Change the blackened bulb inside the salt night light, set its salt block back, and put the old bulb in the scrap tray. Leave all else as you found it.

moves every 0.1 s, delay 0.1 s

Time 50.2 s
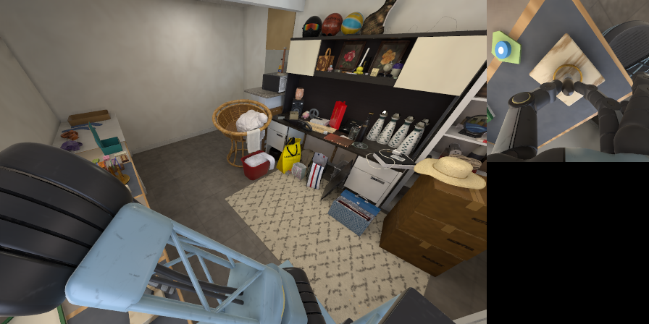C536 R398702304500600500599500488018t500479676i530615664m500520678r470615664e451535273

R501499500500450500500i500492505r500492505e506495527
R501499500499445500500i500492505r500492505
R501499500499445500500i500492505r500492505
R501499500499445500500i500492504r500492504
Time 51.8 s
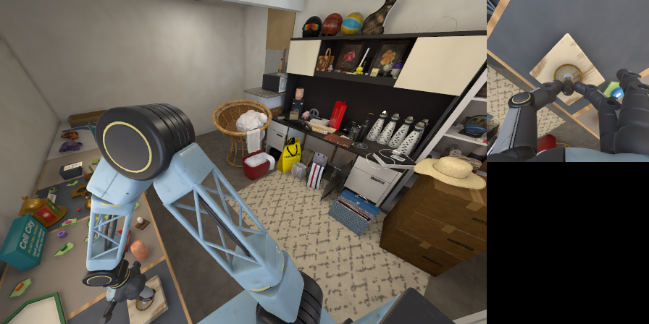C536 R398702303500600500400500504018t500479676i530596676m500520678r470596676e460536316

R500499501500448500500
R500499501499449500500
R500499501499450500500e506511531
R500499500500451500500
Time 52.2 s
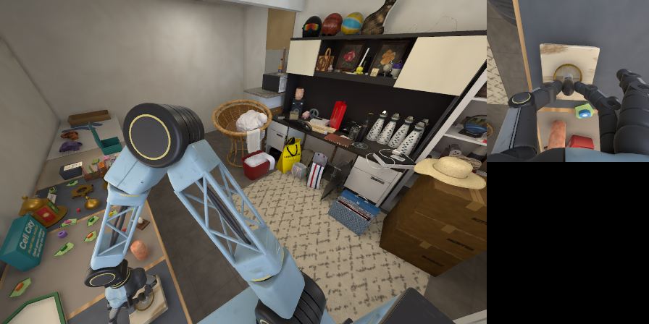C536 R398702303500600500427500432018t500479676i530596676m500520678r470596676e462539327

R500499500500452500500
R500499500500452500500
R500499500500452500500
R500499500500453500500e505516528
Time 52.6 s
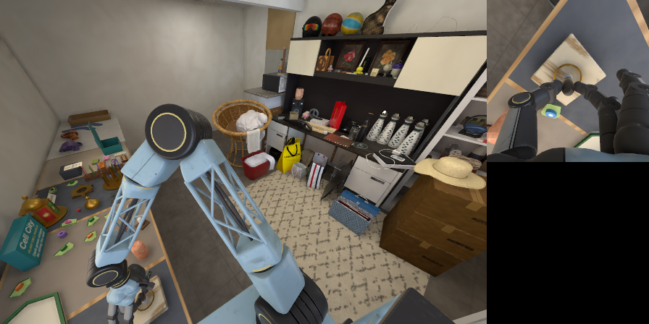C536 R398702303500600500492500400018t500479676i530596676m500520678r470596676e464544338

R500499500499453500500
R500499500499454500500
R500499499500455500500
R500499499500456500500
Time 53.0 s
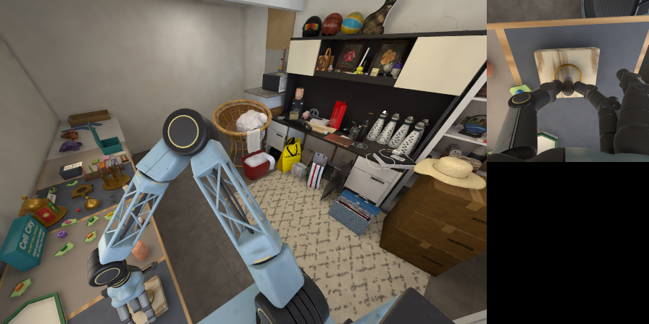C536 R398702303500600500560500420018t500479676i530596676m500520678r470596676e466551350

R500499499500457500500
R500499499500460500500
R501499499500465501500
R501499499499474501500e505512514
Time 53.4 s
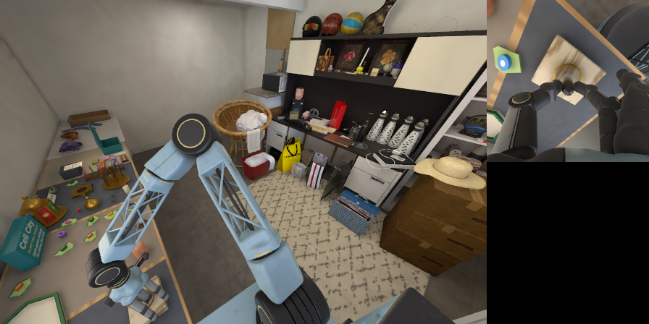C536 R398702304500600500596500472018t500479676i530596676m500520678r470596676e468558358

R501499499499483500500
R500499499500492500500
hold
R501499499
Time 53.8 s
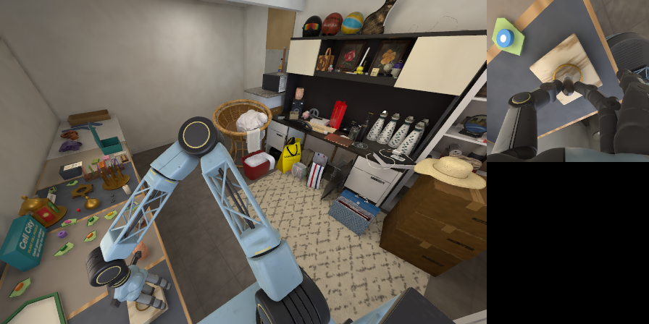C536 R398701303500600500600500500018t500479676i530596676m500520678r470596676e469561362

hold
R500500500500500500500
hold
hold
